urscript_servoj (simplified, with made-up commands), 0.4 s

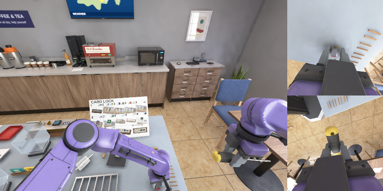R joints 133 78 69 126 -26 -127 4, 379 -300 317, 1 0 -100, 100 0 1, 32. L joints 100 -3 53 91 -62 -62 118, 400 -57 19, 0 0 -100, 25 -97 0, 36. Torso joints 840. Base. Head 2 32. Camera 140 3 718, 85 4 -53, 4 -100 0
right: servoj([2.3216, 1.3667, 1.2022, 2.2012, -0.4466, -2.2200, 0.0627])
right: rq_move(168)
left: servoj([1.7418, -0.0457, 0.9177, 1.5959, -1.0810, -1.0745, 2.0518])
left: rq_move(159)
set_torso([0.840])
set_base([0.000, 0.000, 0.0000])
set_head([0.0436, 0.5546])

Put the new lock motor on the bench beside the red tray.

right: servoj([2.3231, 1.3657, 1.2024, 2.1996, -0.4442, -2.2227, 0.0636])
right: rq_move(195)
left: servoj([1.7377, -0.0475, 0.9140, 1.5921, -1.0871, -1.0687, 2.0510])
set_base([0.000, 0.000, -0.0003])
